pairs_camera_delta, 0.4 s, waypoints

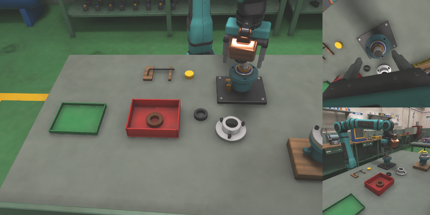R 235 -136 833, 7 68 73, 94 20 -28, 86. Camera 662, -7 -68 -73

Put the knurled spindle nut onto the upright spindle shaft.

position x=-67 y=+41 z=-28 rotation rx=-3.1 ry=-30.6 rz=-32.8 grip=-21
